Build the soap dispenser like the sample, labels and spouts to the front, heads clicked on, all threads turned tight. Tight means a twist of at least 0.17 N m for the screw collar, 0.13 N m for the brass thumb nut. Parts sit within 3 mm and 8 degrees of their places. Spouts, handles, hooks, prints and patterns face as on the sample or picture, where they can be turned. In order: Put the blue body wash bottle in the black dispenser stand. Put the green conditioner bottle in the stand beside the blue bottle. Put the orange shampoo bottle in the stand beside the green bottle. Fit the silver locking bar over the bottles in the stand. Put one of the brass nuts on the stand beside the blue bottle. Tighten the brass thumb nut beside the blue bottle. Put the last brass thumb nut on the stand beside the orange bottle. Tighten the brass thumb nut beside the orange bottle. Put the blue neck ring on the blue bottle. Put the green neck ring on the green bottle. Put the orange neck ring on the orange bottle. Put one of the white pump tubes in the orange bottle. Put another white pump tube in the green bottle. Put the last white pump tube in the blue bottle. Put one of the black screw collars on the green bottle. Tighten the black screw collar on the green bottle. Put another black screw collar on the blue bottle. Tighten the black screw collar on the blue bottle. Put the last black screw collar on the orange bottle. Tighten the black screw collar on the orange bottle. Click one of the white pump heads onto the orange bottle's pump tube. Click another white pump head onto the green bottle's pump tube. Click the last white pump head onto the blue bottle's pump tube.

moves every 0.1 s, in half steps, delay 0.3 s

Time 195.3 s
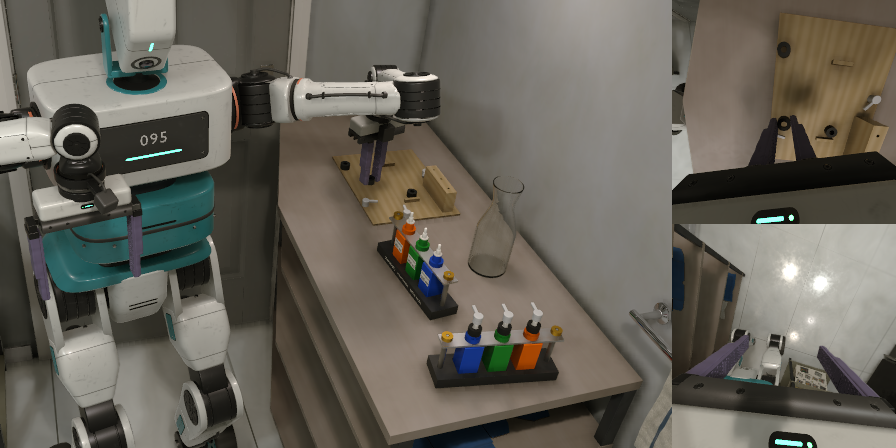C535 R426707489500600500413500450128e353651472 L547754654500600501579499561024e553663582

L525456413498454499500
L527456414498454499500
L527456414499454502500
L527456414499454502500
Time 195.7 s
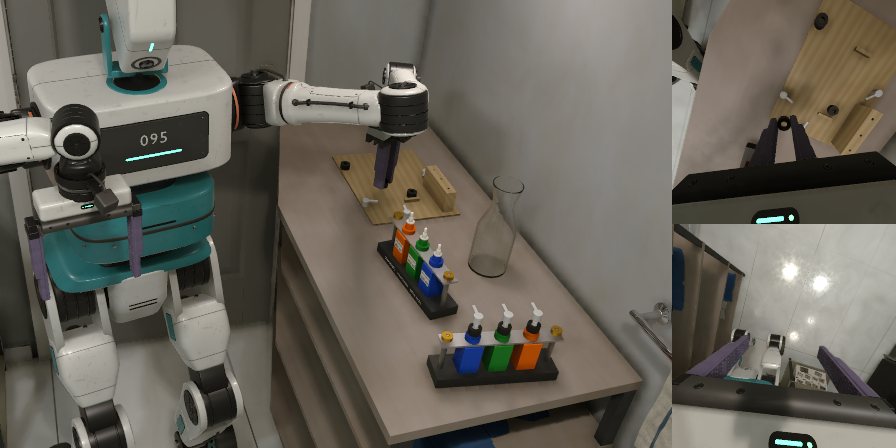C535 R426707489500600500413500450128e353651472 L554743632500600501550499587024e543660561

L528456412498456499500
L528456412498456499500
L527456414498454499500
L527454414498454499500
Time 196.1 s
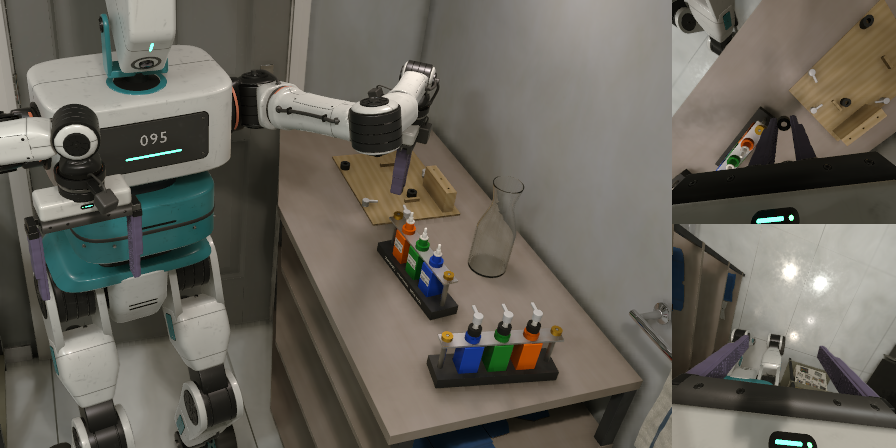C535 R426707489500600500413500450128e353651472 L559734615500600501522499598024e530660545

L527456414498454499500
L526460416498456499500
L524474422498458499500
L521492431497464501500
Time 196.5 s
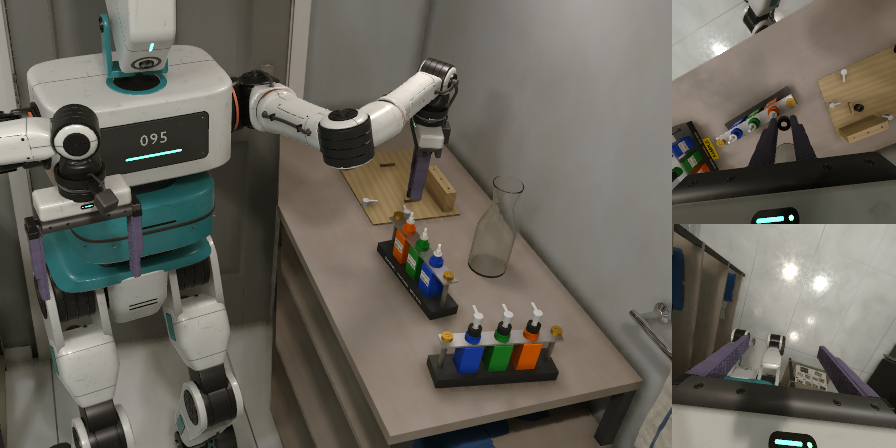C535 R426707489500600500413500450128e353651472 L566723593500600501483499599024e518662537

L514512458498478499500
L505526485
L501524498498498499500
L500518500
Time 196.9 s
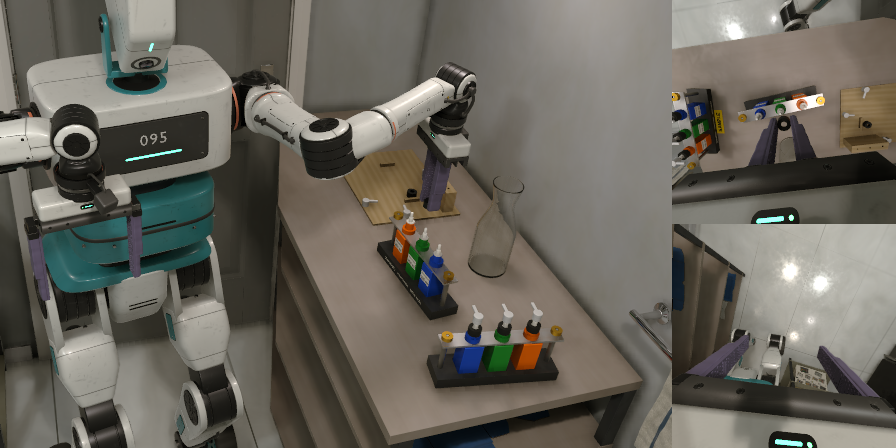C535 R426707489500600500413500450128e353651472 L570722582500600501463499593024e513665533

hold
hold
L499500502
hold
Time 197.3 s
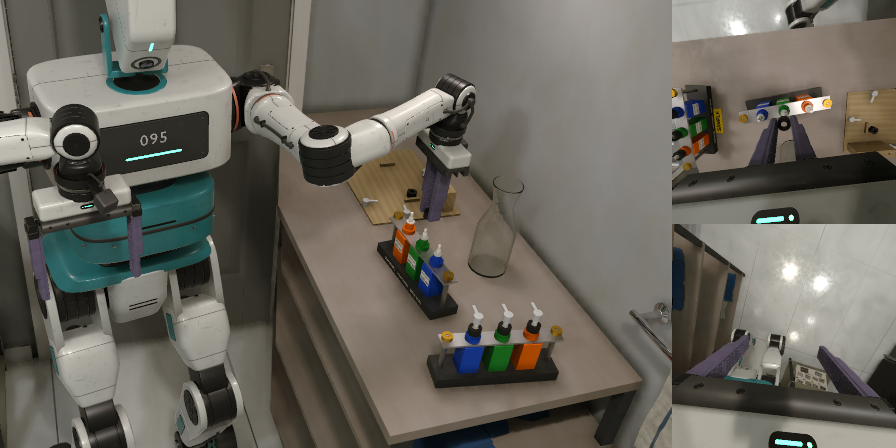C535 R426707489500600500413500450128e353651472 L570726581500600500462500592024e513667533

hold
hold
L500510500
L500522500
L500530500
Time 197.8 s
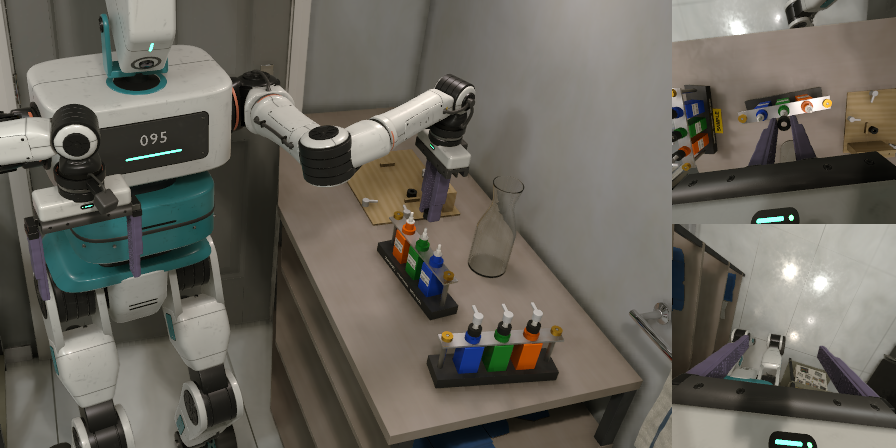C535 R426707489500600500413500450128e353651472 L570726581500600500462500592024e513667533

L498532499
L498532499
L500530500
L500528500
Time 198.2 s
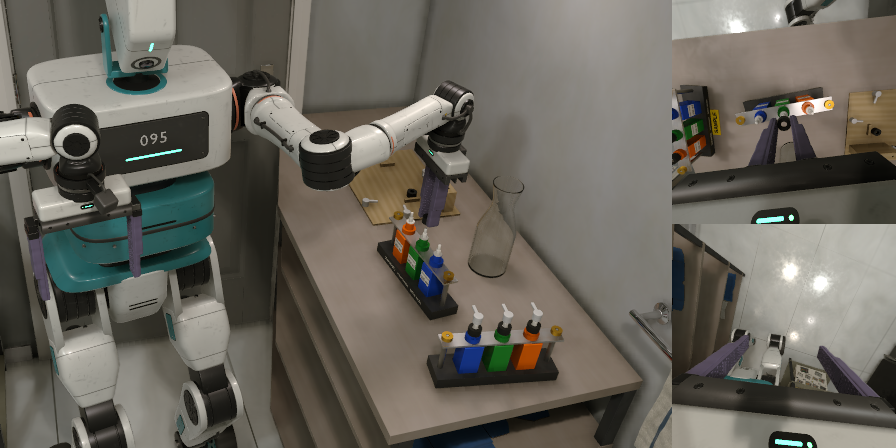C535 R426707489500600500413500450128e353651472 L570731581500600500462500592024e513670532

L499526502
L500522500
L500518500
L500516500
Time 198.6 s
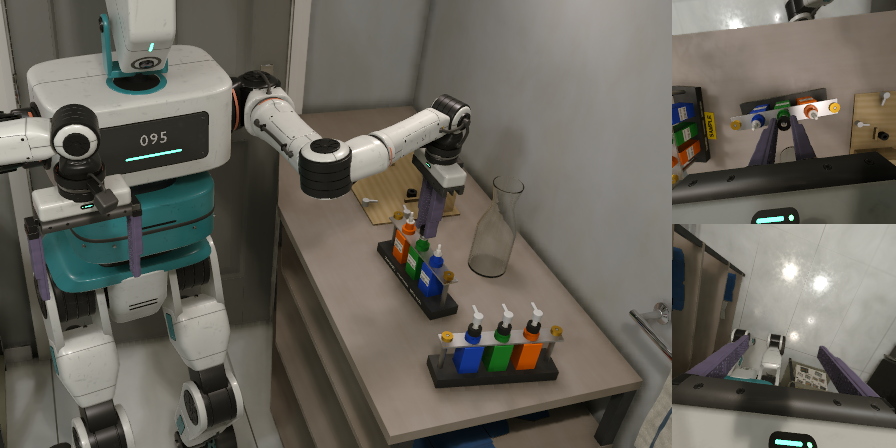C535 R426707489500600500413500450128e353651472 L569738581500600500462500592024e513674532

hold
hold
L500516500502524501500
L500516500502550501500
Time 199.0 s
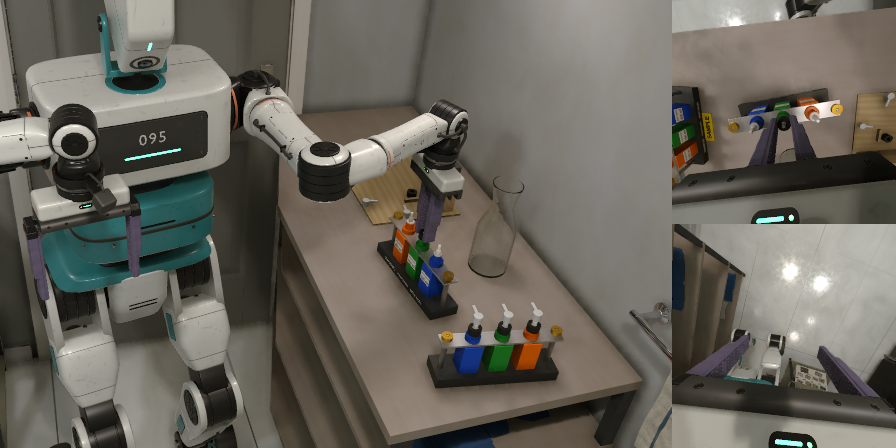C535 R426708489500600500413500450128e353651472 L569739581500600499462501592024e514674532

L500516500502558501500
L499516502501560503500
L500506500502560501500e501492503
L500506500500556500500
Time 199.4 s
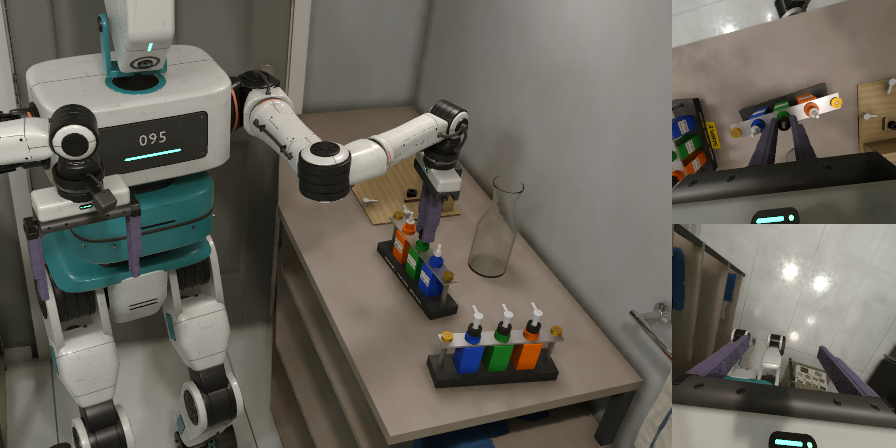C535 R426708489500600500413500450128e353652472 L570739581500600500485500599024e513675531

L502506501500546500500
L502506501500534500500
L500506500500518500500
hold
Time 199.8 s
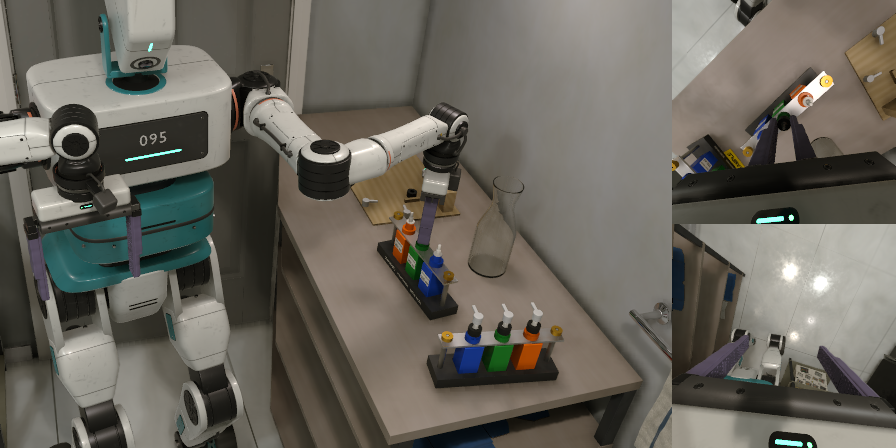C535 R426707489500600500413500450128e353651472 L569740581500600500531500595024e513673532

hold
L502504501501546503500
L502502501501592503500
L502502501500606500500
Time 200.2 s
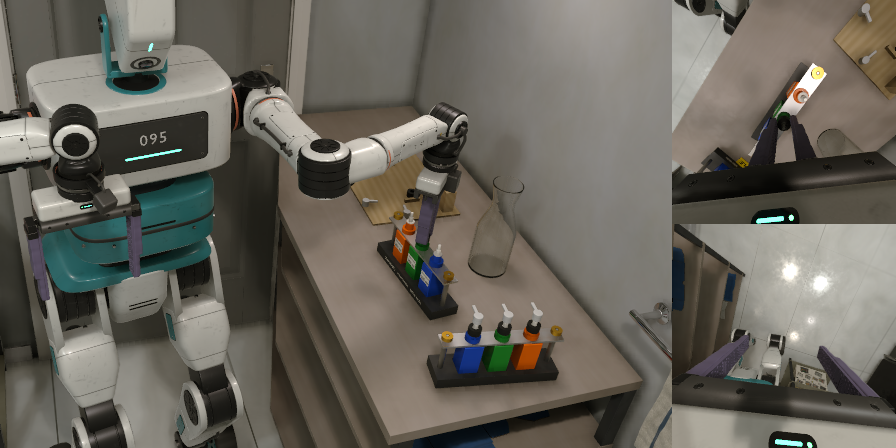C535 R426707489500600500413500450128e353651472 L569740581500600500538500592024e513673532

L499502502500608500500
L500502500500608500500
L502502501500608500500
L502502501502610501500e497484501
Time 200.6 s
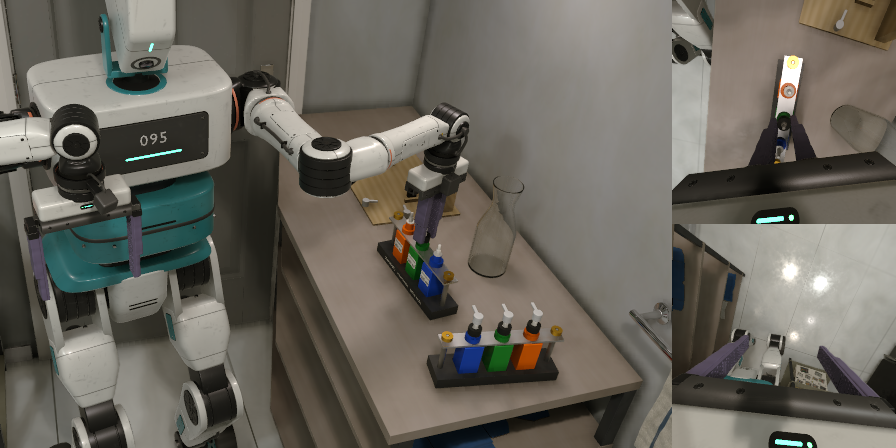C535 R426707489500600500413500450128e353651472 L569740581500600500591500541024e513671532

L502502501502610501500
L502502501500608500500
L501502503500608500500
L501502503500608500500
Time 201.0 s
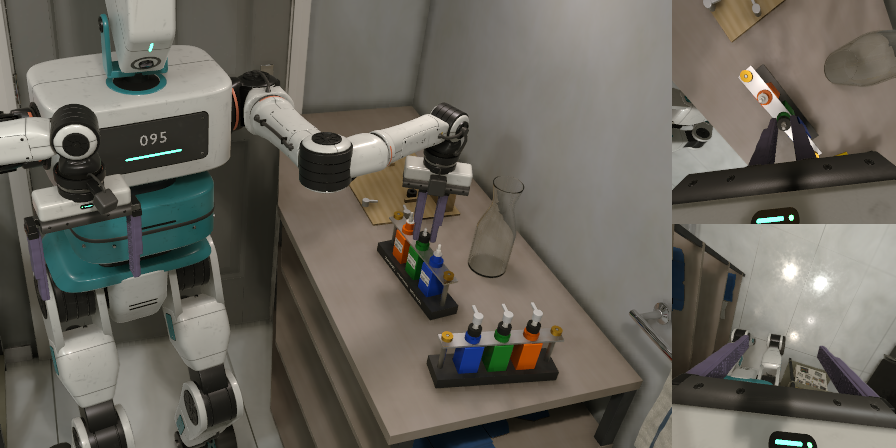C535 R426707489500600500413500450128e353651472 L570740581500600501595501470024e513668532

L502502501500608500500
L502502501501608498500
L502502501501608498500
L502502501500610500500
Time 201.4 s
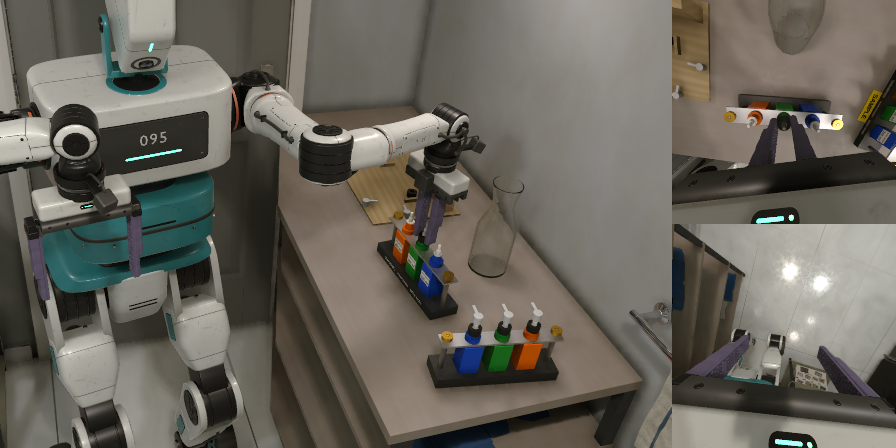C535 R426707489500600500413500450128e353651472 L570740581500600500543500410024e513666533

L502502501500610500500e497478503
L502502501501608498500
L502502501500608500500
L502502501500608500500
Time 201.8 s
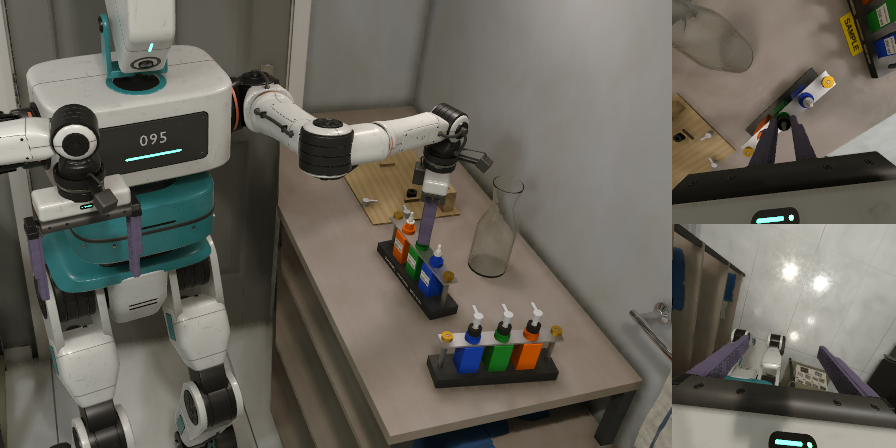C535 R426707489500600500413500450128e353651472 L570740581500600500462500407024e513662533

L502502501500608500500
L502502501500608500500
L502502501500604500500
L502502501500586500500
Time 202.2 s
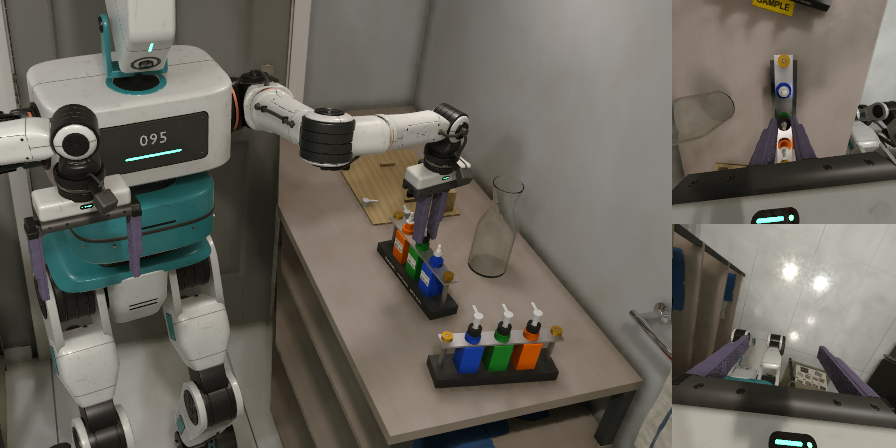C535 R426707489500600500413500450128e353651472 L569740581500600500406500465024e513658535

L502502501500562500510
L502502501500532500507
L502502501500510500500
hold
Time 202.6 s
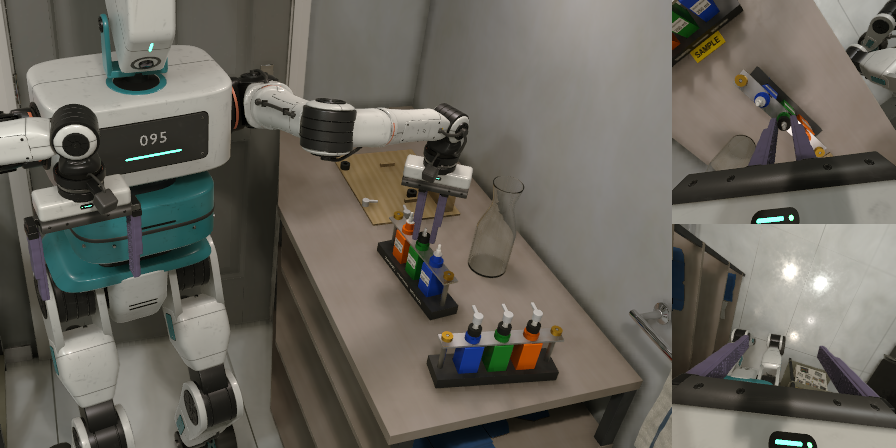C535 R426707489500600500413500450128e353651472 L570740581499600500408499538024e513655536

L500502500501492498500
L500500500501450498500
L500498500500408500500
L500498500500390500500
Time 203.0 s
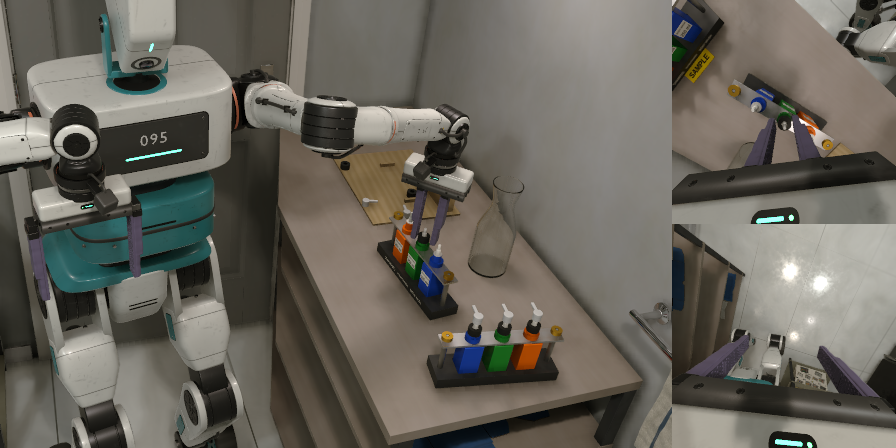C535 R426707489500600500413500450128e353651472 L570741581500600501408500540031e513655536

L500500500500386500500
L500500500500384500500
L500500500500384500500
L500500500501386498500e497514495
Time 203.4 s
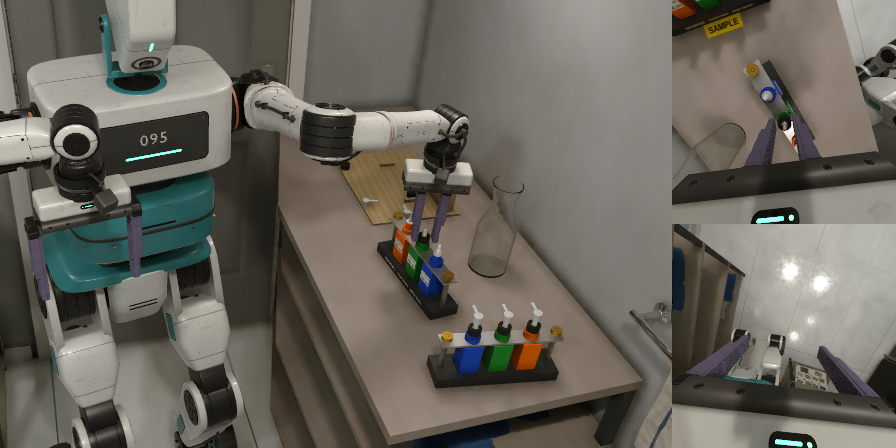C535 R426707489500600500413500450128e353651472 L570741581500600501407500464031e513659534

L500500500501386498500
L500500500500386500500
L500502500500386500500
L500502500500384500500
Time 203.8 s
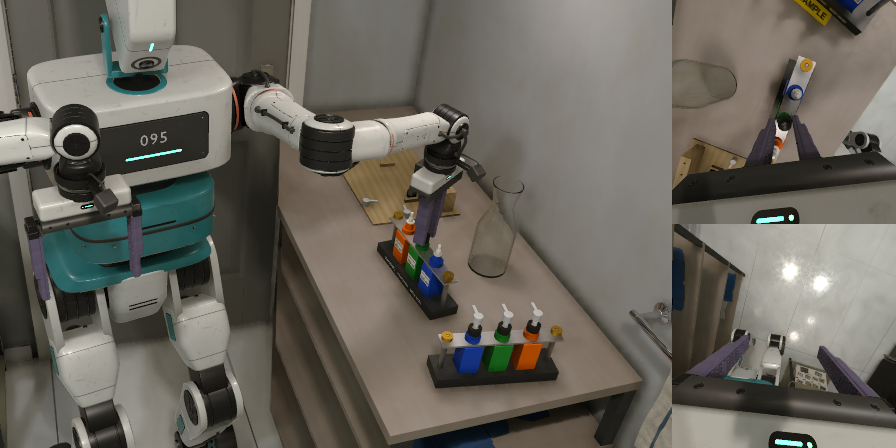C535 R426707489500600500413500450128e353651472 L570741581500600501469501405031e513663533

L500500500500384500500
L502500501501386498500
L500500500501386498500
L498500499500386500500
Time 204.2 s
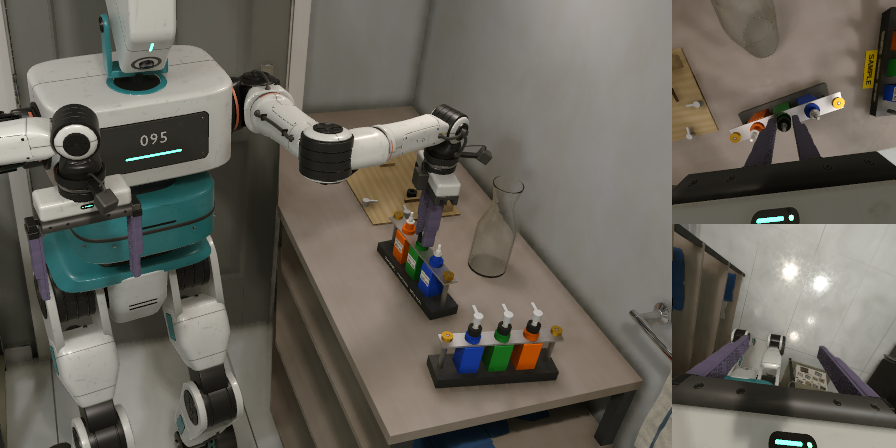C535 R426707489500600500413500450128e353651472 L570741581500600500544501410031e513667532

L500500500500384500500
L502500501500384500500e504506501
L500500500500390500500
L500500500500410500500
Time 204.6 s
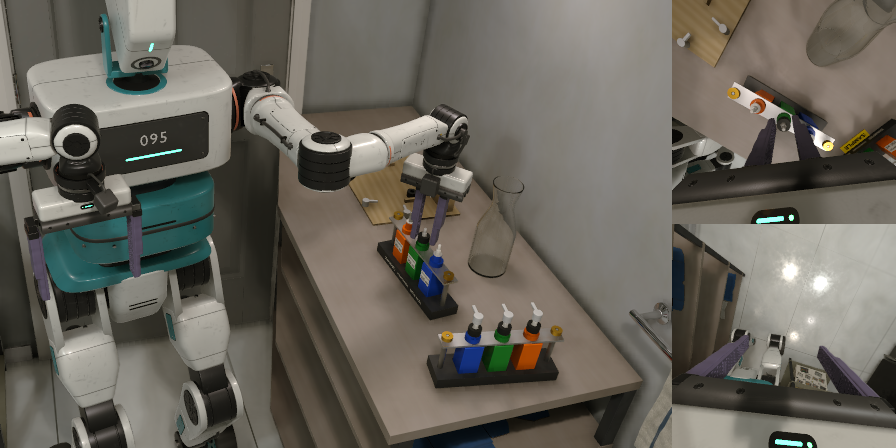C535 R426707489500600500413500450128e353651472 L570741581500600501597500477031e513671532

L500500500500436500486
L500500500500466500500
hold
hold
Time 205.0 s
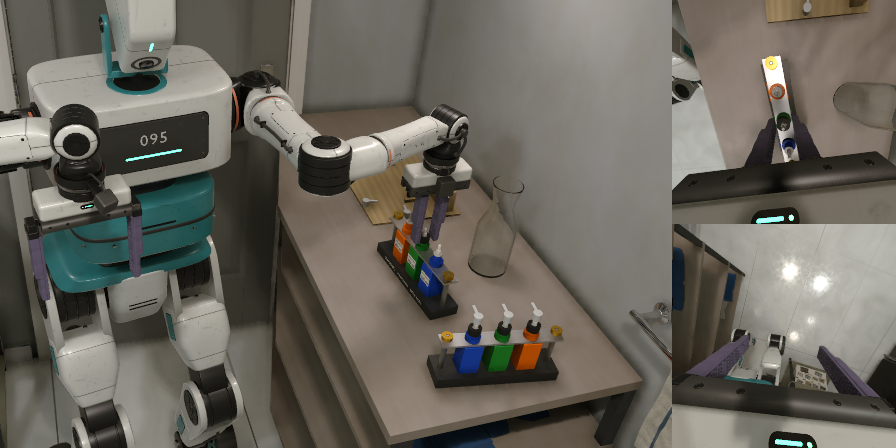C535 R426707489500600500413500450128e353651472 L570741581500600501585500553031e513672532

L500500500500500500500
hold
hold
hold
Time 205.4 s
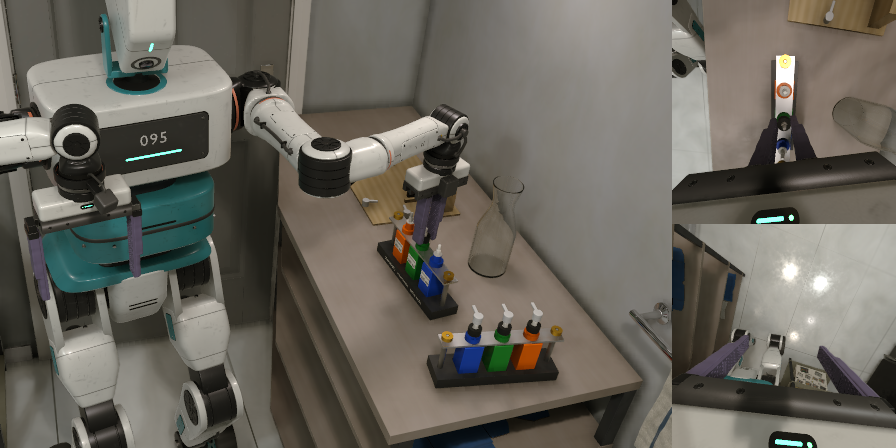C535 R426707489500600500413500450128e353651472 L570741581500600501582500557024e513672532

L500500500500548500490
L500500500500598500500
L500500500500614500500
L500500500500614500500
L500500500499614502500e501484503
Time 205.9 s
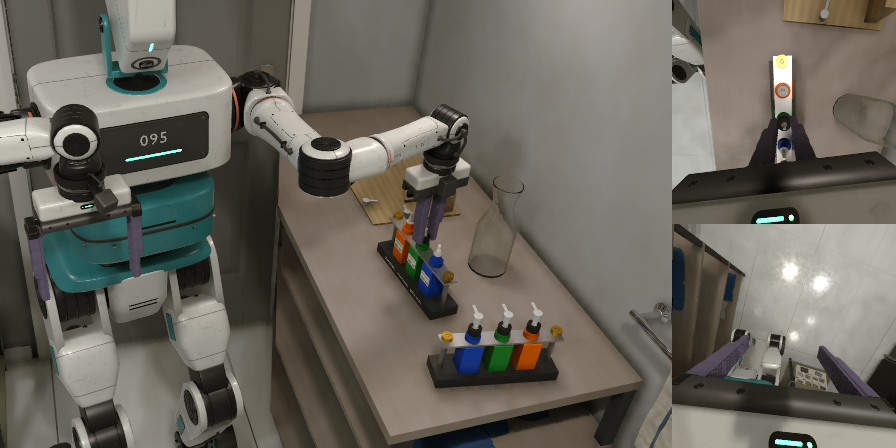C535 R426707489500600500413500450128e353651472 L570741581500600501597500524023e513671532

L500500500499616502500
L500500500500616500500
L500500500502614501500
L502500501502614501500e501482504
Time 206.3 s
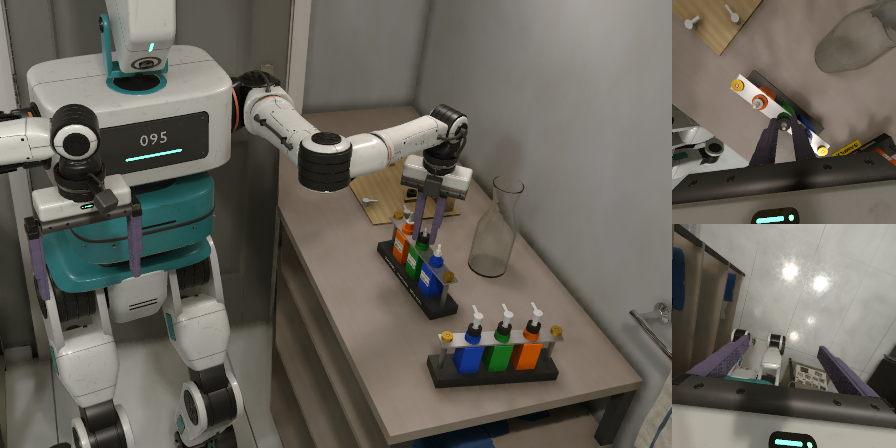C535 R426707489500600500413500450128e353651472 L570741581500600500580500440023e513668532

L501500503500616500500
L501500503500616500500
L502500501502614501500
L502500501503614499500
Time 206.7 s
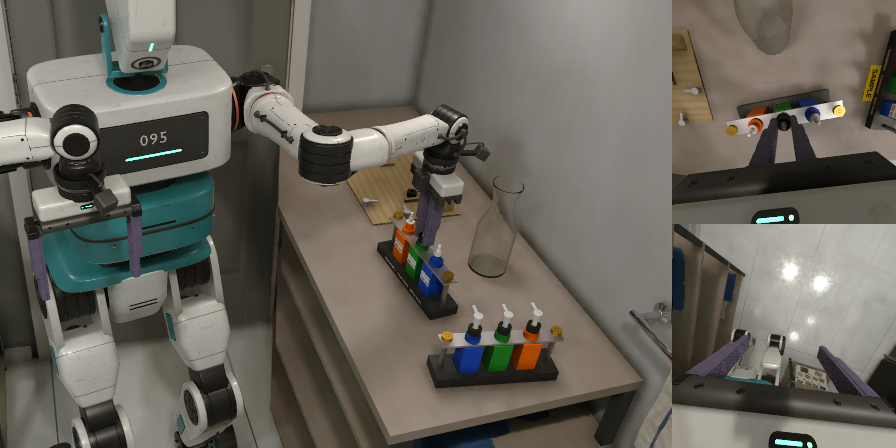C535 R426708489500600500413500450128e353652472 L570741581500600500516500401023e513664533

L502500501501614498500
L502500501501614498500
L502500501501616498500
L502500501500616500500e501476509
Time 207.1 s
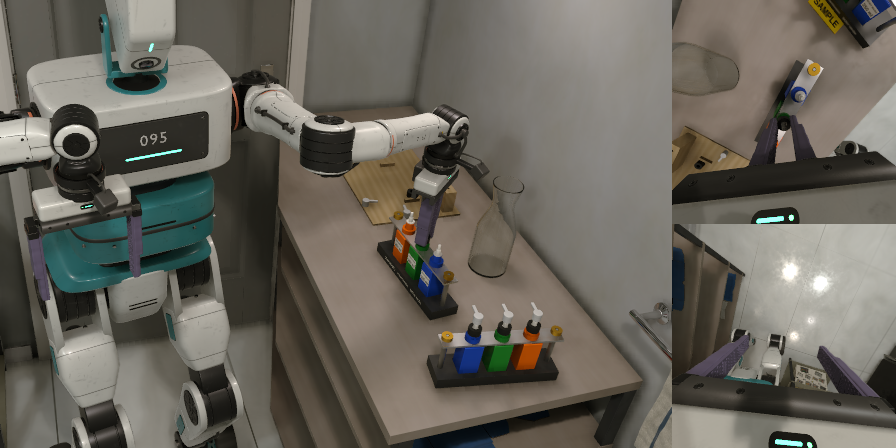C535 R426707489500600500413500450128e353651472 L569741581500600500426500432023e513661534

L502500501501610498500
L502500501501590498500
L502500501501564498510
L502500501501534498507
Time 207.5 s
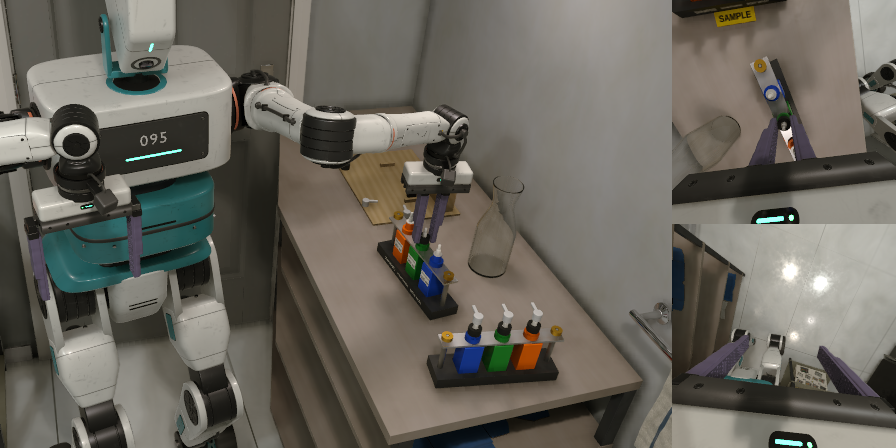C535 R426707489500600500413500450128e353652472 L570741581499600500401499513023e513656535

hold
L500500500500502500500
L500502500500492500500
L500502500500454500500
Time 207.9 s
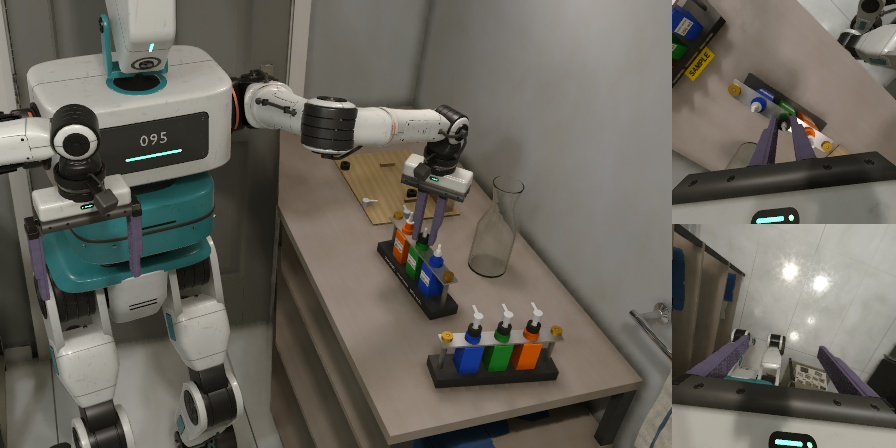C535 R426707489500600500413500450128e353652472 L570741581500600500409500542033e513655536

L498500499500412500500
L500500500500394500500
L500500500500392500500
L500500500500390500500
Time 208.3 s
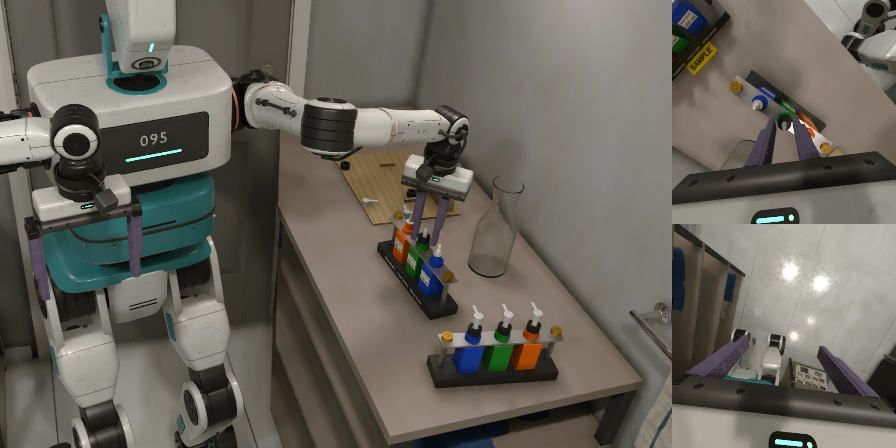C535 R426707489500600500413500450128e353652472 L570741581500600500400500509030e513657535

L500500500501390498500
L500500500501392498500
L500500500500392500500
L500500500500390500500
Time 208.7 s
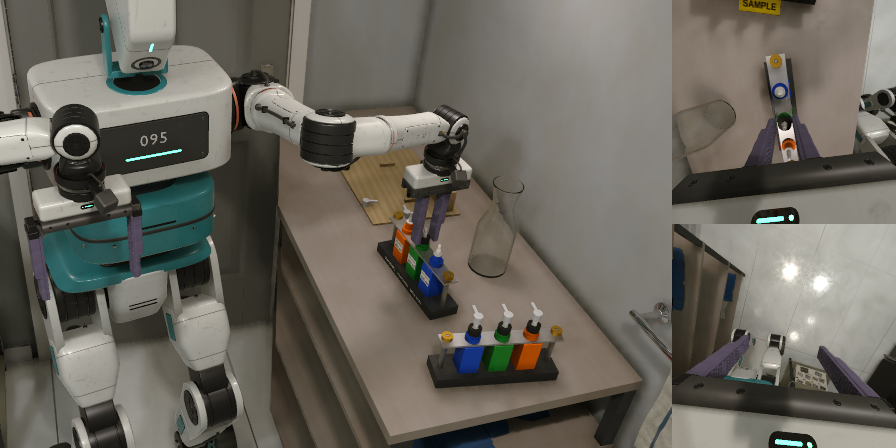C535 R426707489500600500413500450128e353652472 L570741581500600500427500432030e513662534

L500500500500390500500
L500500500500392500500
L500500500500392500500e501508498
L500500500500392500500
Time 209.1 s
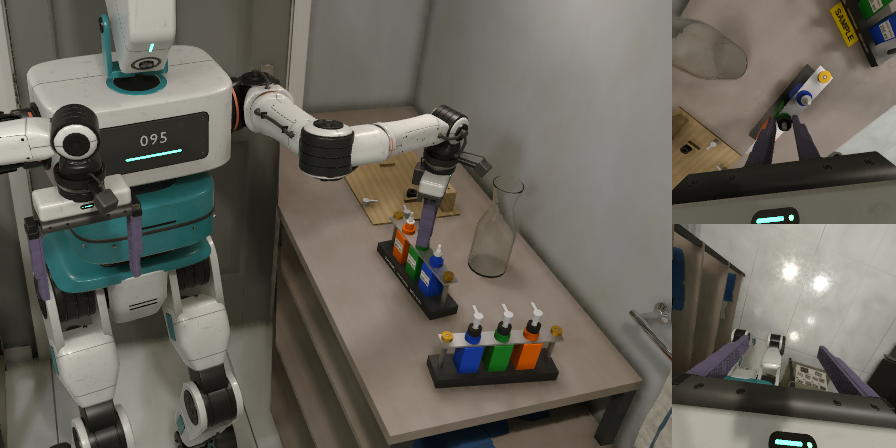C535 R426707489500600500413500450128e353652472 L570741581500600501502501400030e513666533

L500500500500390500500
L500500500500390500500
L500500500500392500500
L500500500500392500500
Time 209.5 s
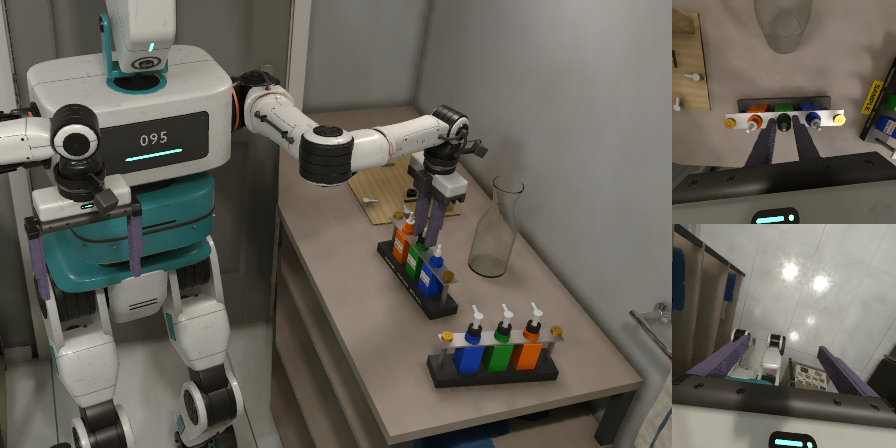C535 R426707489500600500413500450128e353651472 L570741581500600500576500435030e513668532

L500500500500390500500
L500500500502390501500
L500500500502392501500
L500500500500392500500
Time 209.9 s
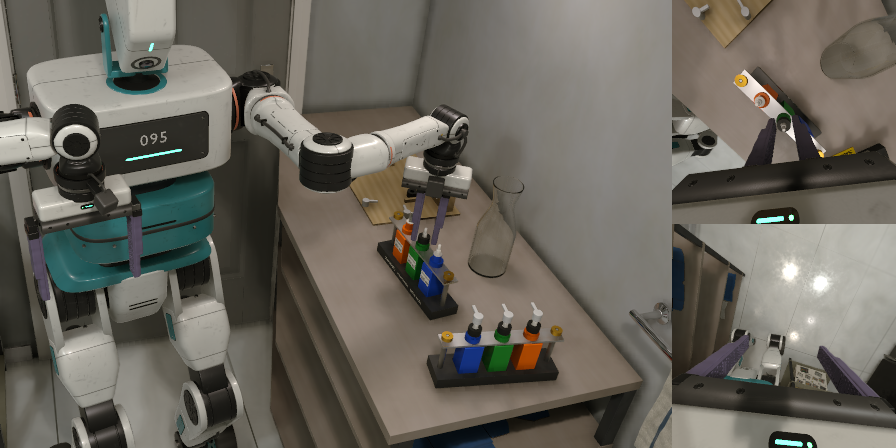C535 R426707489500600500413500450128e353651472 L570741581500600500599500512030e513671532

L500500500500390500500
L500500500500390500500e500500500
L500500500501396498500
L500500500500414500500
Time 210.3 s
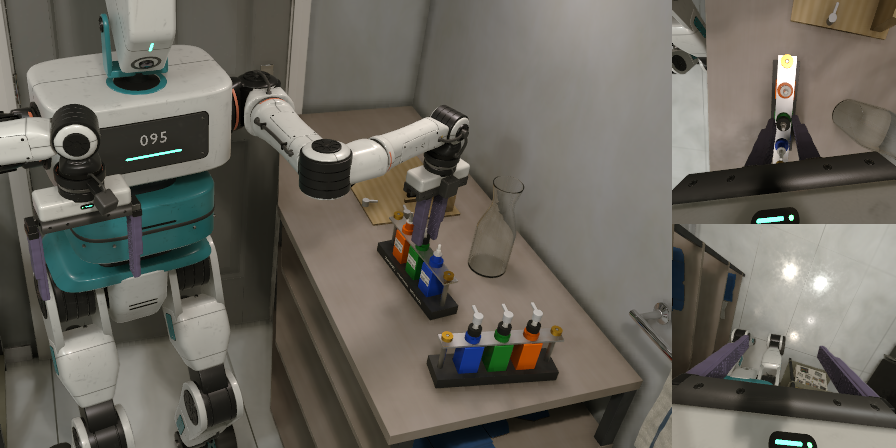C535 R426707489500600500413500450128e353651472 L570741581500600501566500576030e513674532

L500500500500438500486
L500500500500468500500
hold
hold
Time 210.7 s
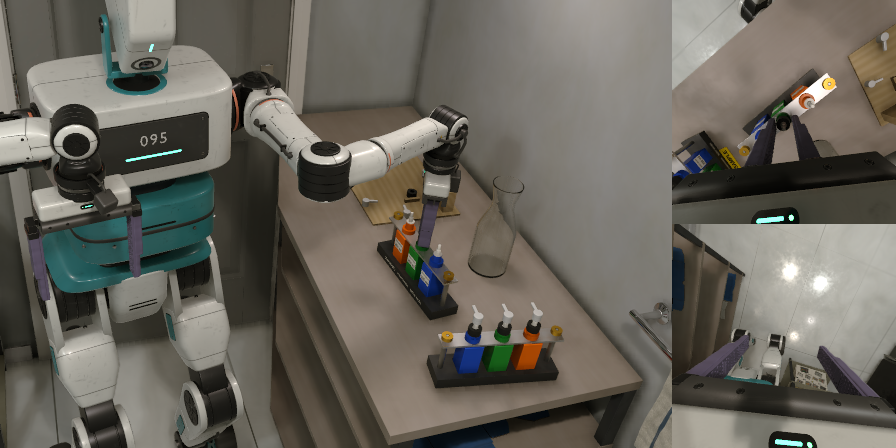C535 R426707489500600500413500450128e353652473 L570741581500600501500499600030e513674531

L500502500500500500500
hold
hold
hold
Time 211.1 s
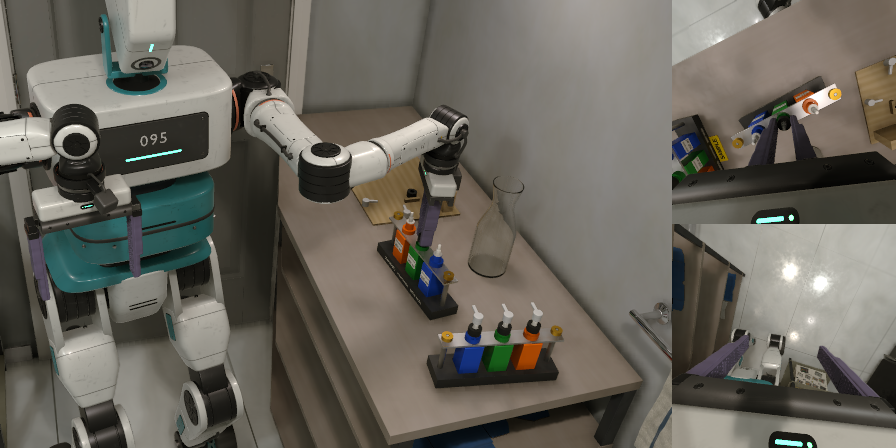C535 R426707489500600500413500450128e353652473 L570741581500600501491499600024e513674531

L500502500500546500490
L500502500500590500500
L500502500500604500500
L500502500499606502500
L500502500499606502500
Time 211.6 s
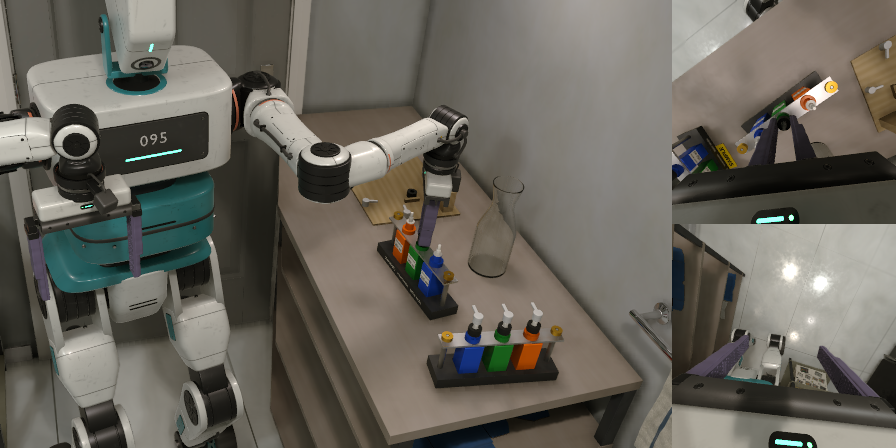C535 R426707489500600500413500450128e353652472 L570741581500600501534499594024e513674531

L500502500500606500500
L499502502500606500500e501486503
L499502502499606502500
L499502502499606502500
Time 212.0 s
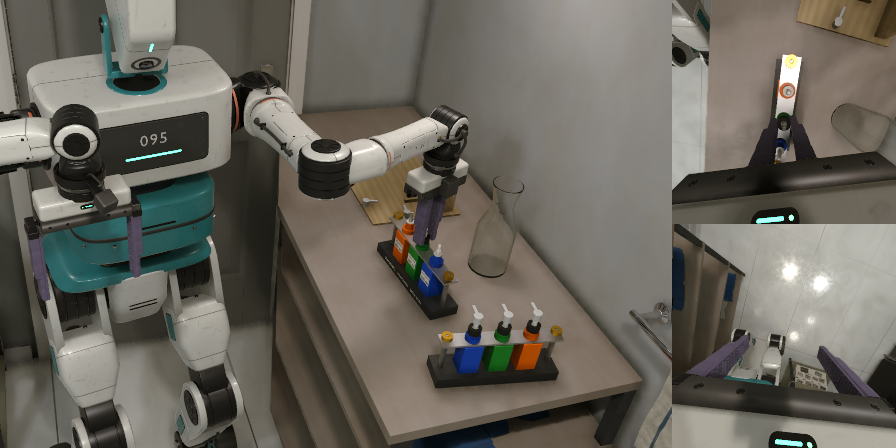C535 R426707489500600500413500450128e353652472 L570741581500600501588499548024e513672531

L499502502502606501500
L501502503502606501500
L501502503502606501500
L501502503502606501500
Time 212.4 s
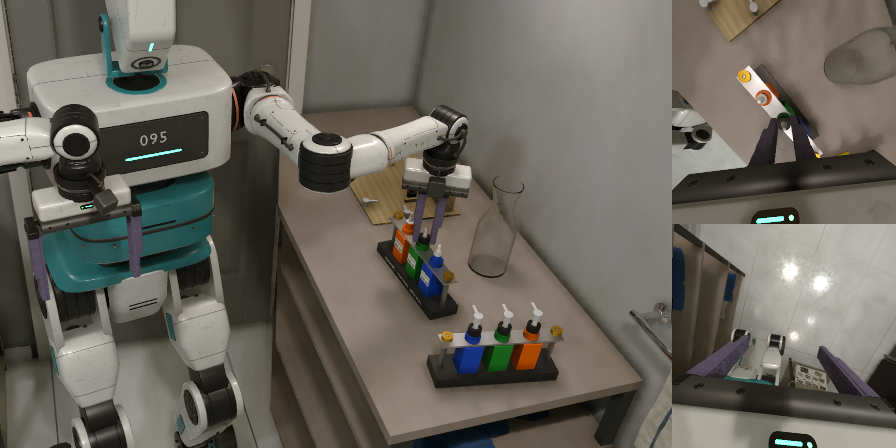C535 R426708489500600500413500450128e353651472 L570741581500600500595500469024e513670532

L501502503502606501500e497484501
L501502503502608501500
L501502503502608501500
L501502503503608499500
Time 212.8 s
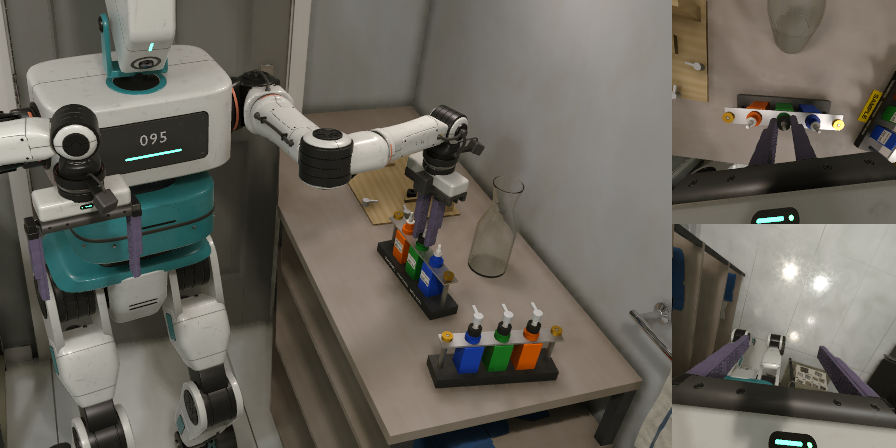C535 R426708489500600500413500450128e353651472 L569741581500600499534499406024e513667533

L501502503503608499500
L502502501502600501500
L502502501502586501500
L501502503500568500500
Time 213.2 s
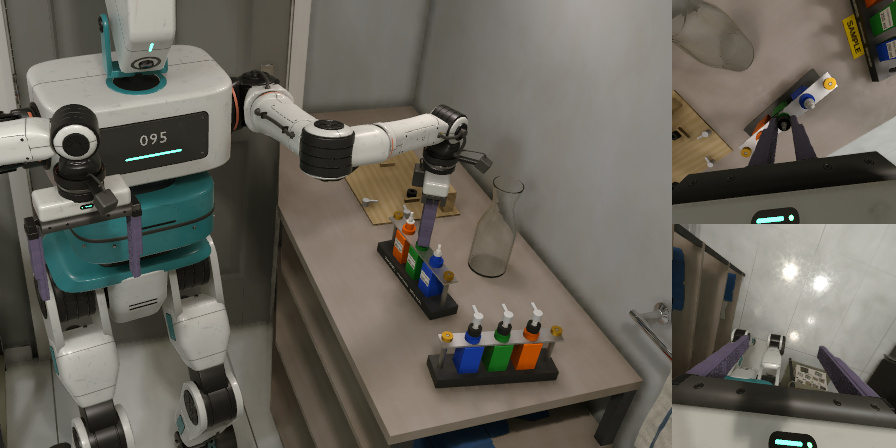C535 R426707489500600500413500450128e353651472 L570741581500600500467500406025e513664533

L499502502500552500500
L499502502502532501500
hold
hold
